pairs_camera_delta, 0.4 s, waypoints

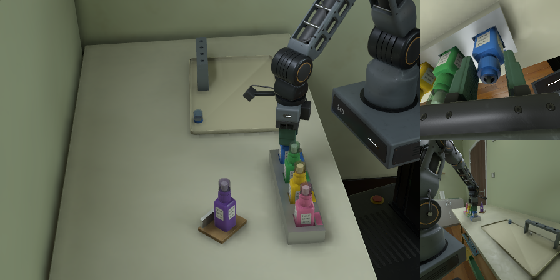R 189 -13 1680, 3 81 59, 22 -58 78, 37. Base. Camera 1082, -3 -81 -58

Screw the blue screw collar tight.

position x=-1 y=+0 z=-1 rotation rx=-1.4 ry=-41.6 rz=-30.3 | base forward=+0 left=+0 turn_left=+0.0
